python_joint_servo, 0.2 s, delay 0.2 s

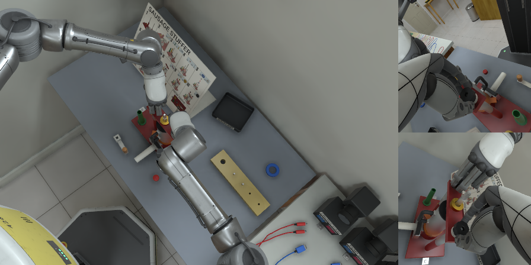R joints 48 34 -68 109 39 -59 29, 582 12 260, 1 -2 -100, 58 81 -1, 11, tips 15 31 133, 17 70 135, 7 47 74, -11 44 65. L joints 67 44 -77 83 117 -69 -84, 606 142 259, 0 2 -100, 58 81 1, 21, tips 16 -33 133, 26 -71 135, 6 -68 134, -11 -44 66. Torso joints 911. Base. Camera 321 -219 1340, 27 15 -95, 65 -76 7
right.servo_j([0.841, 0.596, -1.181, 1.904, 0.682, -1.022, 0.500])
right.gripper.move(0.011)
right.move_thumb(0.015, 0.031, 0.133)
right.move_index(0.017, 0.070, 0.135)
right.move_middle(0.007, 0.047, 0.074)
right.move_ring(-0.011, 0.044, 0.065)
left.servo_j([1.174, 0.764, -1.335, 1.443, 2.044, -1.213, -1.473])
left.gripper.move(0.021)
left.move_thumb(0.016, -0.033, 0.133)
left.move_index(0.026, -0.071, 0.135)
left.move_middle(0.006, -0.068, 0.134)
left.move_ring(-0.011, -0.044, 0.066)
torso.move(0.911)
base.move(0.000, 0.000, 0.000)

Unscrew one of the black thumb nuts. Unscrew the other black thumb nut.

right.servo_j([1.080, 0.619, -1.267, 1.681, 1.562, -0.903, -0.621])
right.gripper.move(0.000)
right.move_thumb(0.017, 0.048, 0.128)
right.move_index(0.020, 0.051, 0.128)
right.move_middle(0.007, 0.047, 0.069)
right.move_ring(-0.011, 0.045, 0.062)
left.servo_j([1.181, 0.966, -1.539, 1.808, 1.646, -0.567, -0.481])
left.gripper.move(0.006)
left.move_thumb(0.017, -0.051, 0.127)
left.move_index(0.024, -0.060, 0.132)
left.move_middle(0.006, -0.062, 0.132)
left.move_ring(-0.011, -0.045, 0.061)
torso.move(0.912)
